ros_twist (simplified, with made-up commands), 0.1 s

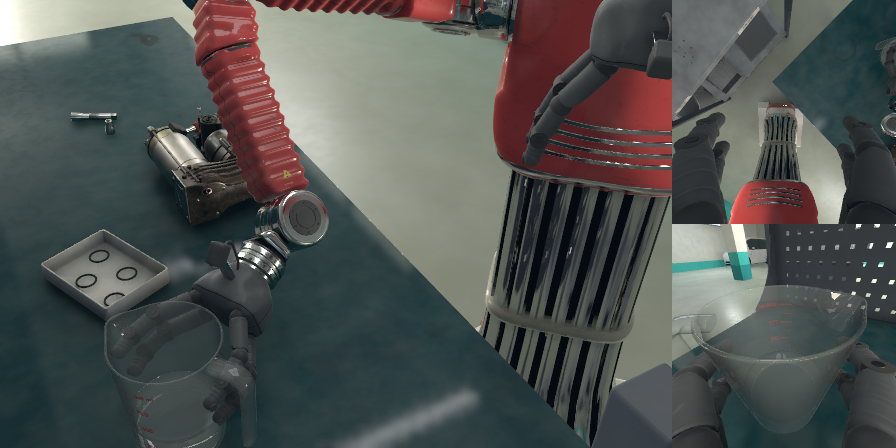R 649 -425 79, 92 -25 -31, -26 -96 0, 113, tips 18 -63 147, 18 66 147, -18 61 147, -18 -61 147. L 507 -24 353, 0 0 -100, 0 -100 0, 126, tips 18 74 147, 18 -74 147, -18 -74 147, -18 74 147. Camera 1117 -102 685, -77 -23 -59, -29 96 0

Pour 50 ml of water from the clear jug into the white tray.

right_twist: {linear: {x: 0.000, y: 0.000, z: 0.045}, angular: {x: 0.00, y: 0.00, z: 0.00}}
right_gripper: {position: 0.098}
right_thumb: {thumb_x: 0.000, thumb_y: 0.000, thumb_z: 0.000}
right_index: {index_x: 0.000, index_y: 0.000, index_z: 0.000}
right_middle: {middle_x: 0.000, middle_y: 0.000, middle_z: 0.000}
right_ring: {ring_x: 0.000, ring_y: 0.000, ring_z: 0.000}
left_twist: {linear: {x: 0.000, y: 0.000, z: 0.000}, angular: {x: 0.00, y: 0.00, z: 0.00}}
left_gripper: {position: 0.126}
left_thumb: {thumb_x: 0.000, thumb_y: 0.000, thumb_z: 0.000}
left_index: {index_x: 0.000, index_y: 0.000, index_z: 0.000}
left_middle: {middle_x: 0.000, middle_y: 0.000, middle_z: 0.000}
left_ring: {ring_x: 0.000, ring_y: 0.000, ring_z: 0.000}
